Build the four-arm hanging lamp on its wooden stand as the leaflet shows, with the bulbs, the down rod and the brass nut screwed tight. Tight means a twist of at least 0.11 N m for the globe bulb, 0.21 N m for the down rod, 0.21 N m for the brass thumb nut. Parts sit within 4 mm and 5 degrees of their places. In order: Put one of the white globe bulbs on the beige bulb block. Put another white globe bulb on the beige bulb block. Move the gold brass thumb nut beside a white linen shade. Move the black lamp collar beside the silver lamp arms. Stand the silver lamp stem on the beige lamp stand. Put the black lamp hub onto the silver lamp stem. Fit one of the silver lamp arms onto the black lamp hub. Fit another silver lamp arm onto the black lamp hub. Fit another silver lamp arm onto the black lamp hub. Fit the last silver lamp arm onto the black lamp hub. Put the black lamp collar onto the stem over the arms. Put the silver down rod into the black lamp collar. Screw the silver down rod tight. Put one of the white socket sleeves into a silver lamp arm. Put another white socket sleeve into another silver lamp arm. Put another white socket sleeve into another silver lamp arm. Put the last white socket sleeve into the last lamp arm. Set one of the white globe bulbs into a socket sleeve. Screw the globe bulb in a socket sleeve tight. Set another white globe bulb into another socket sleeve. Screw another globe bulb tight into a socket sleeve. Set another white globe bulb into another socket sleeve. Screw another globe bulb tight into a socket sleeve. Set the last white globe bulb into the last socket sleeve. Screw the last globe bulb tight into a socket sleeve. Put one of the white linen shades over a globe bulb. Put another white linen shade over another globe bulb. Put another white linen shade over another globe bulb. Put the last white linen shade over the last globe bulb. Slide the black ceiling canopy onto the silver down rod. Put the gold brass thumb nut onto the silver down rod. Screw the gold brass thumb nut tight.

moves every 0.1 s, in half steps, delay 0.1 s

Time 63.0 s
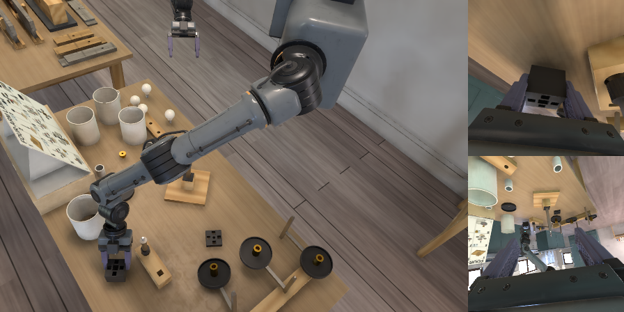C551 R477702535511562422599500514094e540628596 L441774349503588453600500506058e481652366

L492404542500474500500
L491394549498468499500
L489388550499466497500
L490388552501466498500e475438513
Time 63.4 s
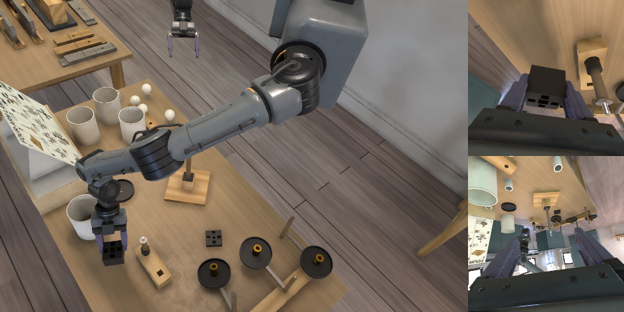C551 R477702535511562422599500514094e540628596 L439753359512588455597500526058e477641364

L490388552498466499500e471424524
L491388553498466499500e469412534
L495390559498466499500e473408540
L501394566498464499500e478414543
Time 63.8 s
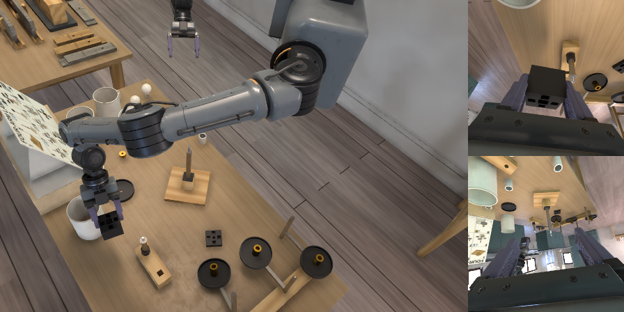C551 R477702535511562422599500514094e540628596 L438729370523589460587500550058e471622370

L512408580499462497500e484424545
L523424594501460498500e489434550
L536448606500460500500e492446547
L544466612498462499500e494452552
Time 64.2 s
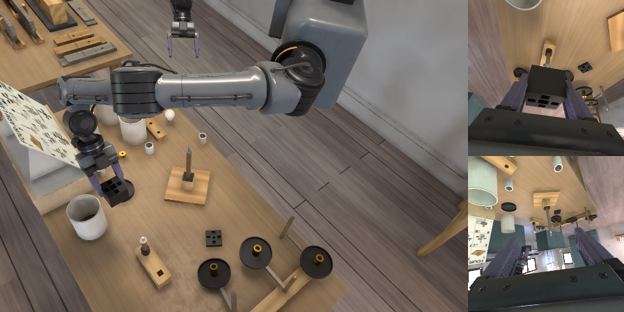C551 R477702535511562422599500514094e540628596 L442711389533589468569500572058e469608379

L552484613499464497500e495464550
L558494614501466498500e496488533
L567498609500466500500e498504510
L577498601500464500500e500500504
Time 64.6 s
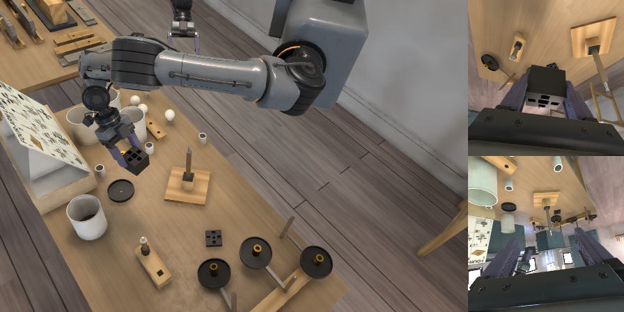C551 R477702535511562422599500514094e540628596 L454708413541588478548500588058e468604386

L590498587501464498500e502500486
L598498575501466498500e502514470
L602498561501468498500e504524467
L598500551501470498500e505526469
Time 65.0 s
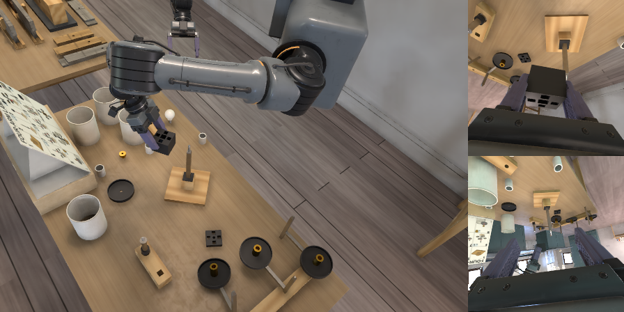C551 R477702535511562422599500514094e540628596 L474708431545589489524500597058e469606381

L572510535501478498500
L541520521501486498500
L517522512
L505518504
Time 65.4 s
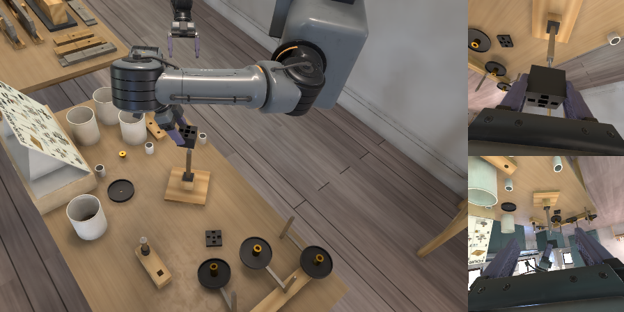C551 R477702535511562422599500514094e540628596 L487711437547588495510500600058e469612378

hold
hold
hold
L502522501
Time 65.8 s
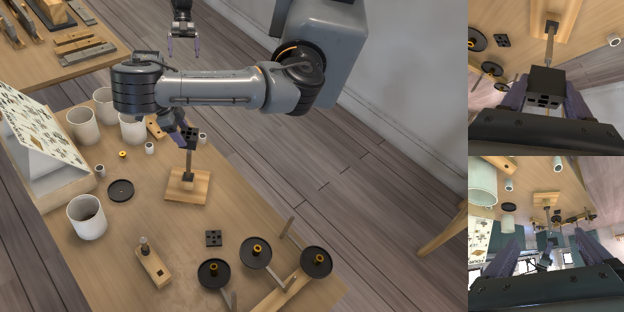C551 R477702535511562422599500514094e540628596 L487713437547588496509500600058e469612378

L504544502
L504550502
L502544501500498500500
L498534499
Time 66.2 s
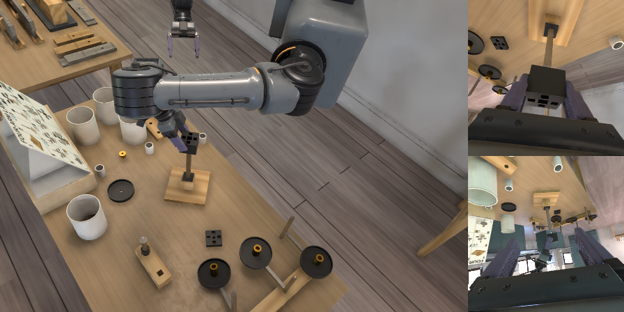C551 R477702535511562422599500514094e540628596 L488722438547588496509500600058e468619381

L498524499
L500512500
hold
hold
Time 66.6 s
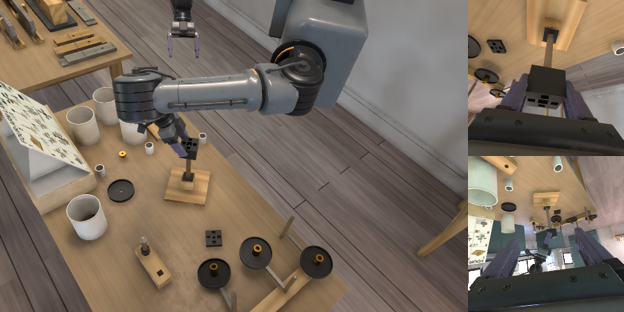C551 R477702535511562422599500514094e540628596 L488727438547588496508500600058e468621381

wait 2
L500522500
L500548500
L500560500
L500562500e502532521
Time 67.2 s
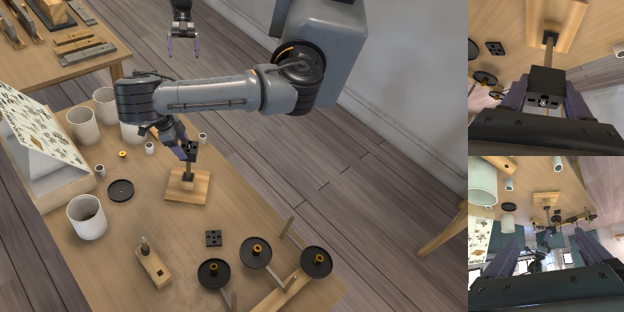C551 R477702535511562422599500514094e540628596 L488734438547588496509500600058e468627384

L500564500
L500564500
L500564500
L500562500
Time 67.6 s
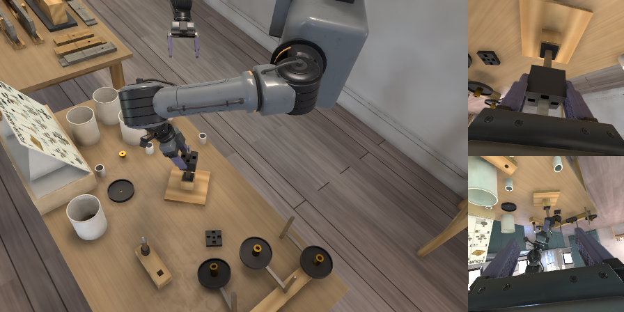C551 R477702535511562422599500514094e540628596 L488748438547588496509500600058e469636389

L499558502502500501500
L500552500e511546509
L500540500e511540505
L500526500
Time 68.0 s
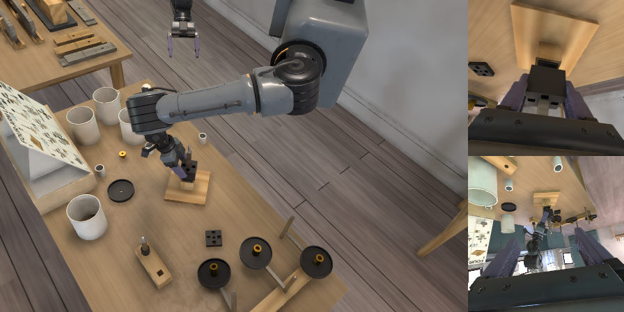C551 R477702535511562423599500514094e540628596 L488761438547588496509500600058e472645392

hold
L500502500
hold
hold
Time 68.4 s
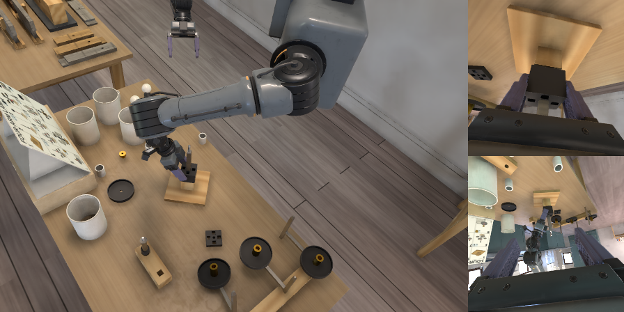C551 R477702535511562422599500514094e540628596 L488763438547588496509500600058e472646393

L500504500500500500520
hold
hold
hold
hold
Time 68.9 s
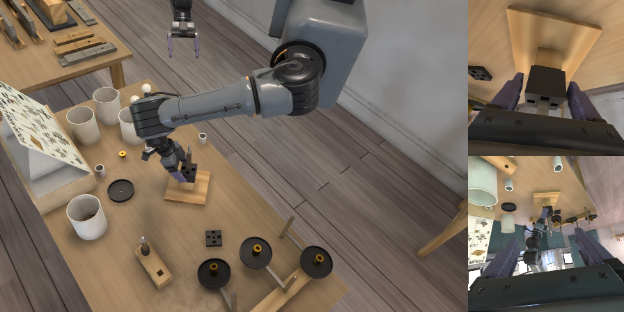C551 R477702535511562422599500514094e540628596 L488763438547588496509500600078e472646393

hold
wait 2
L487474501
L469448501500500500460
L450436499500498500460
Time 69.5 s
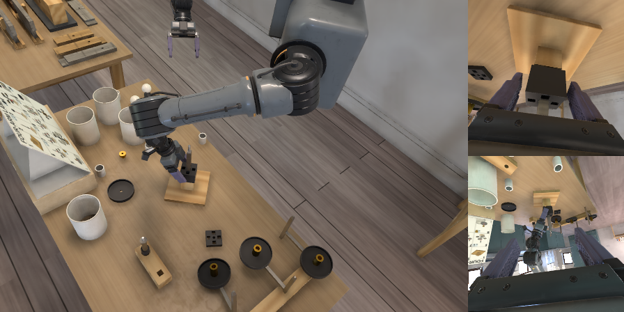C551 R477702535511562422599500514094e540628596 L486760438547588496509500600078e471642392

L437436498500496500460
L421438491501494503500
L413442474500490504500
L433456439500488504500
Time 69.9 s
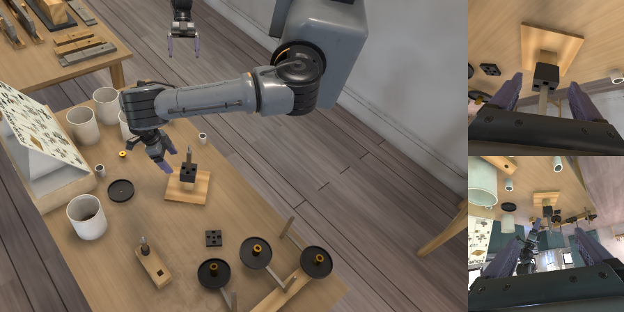C551 R477702536511562422599500514094e540628596 L471746436545589498505499600078e468633389

L463474407500490504500
L492488387499490502500
L505498382499490502472
L510502381500490504500e538494396
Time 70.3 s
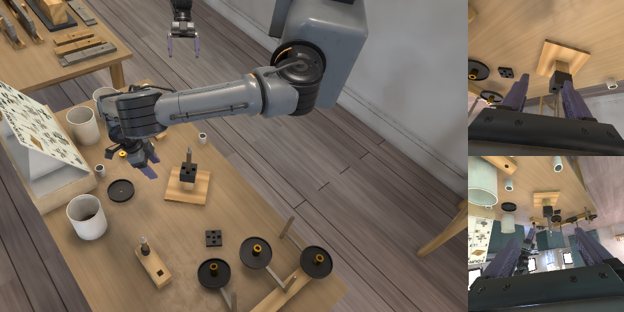C551 R477702535511562422599500514094e540628596 L464740415543590502496500600043e472628370

L512502380500490504500
L512500380499490502500e549500410
L510500381498492504500e552500418
L510502381498492504500
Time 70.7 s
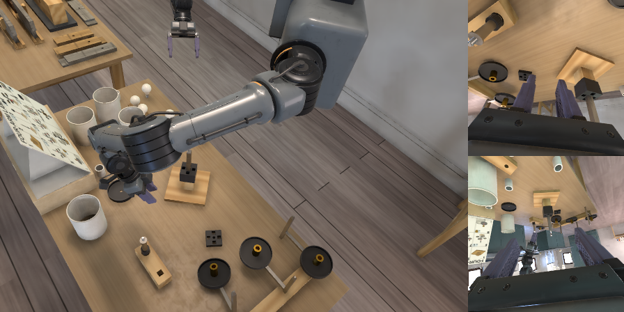C551 R477702535511562422599500514094e540628596 L466740389540591505489499599036e483627349

L510500381498490504500
L510500381498490504500
L510502380499490502500e552504449
L514508381499490502500e550504457
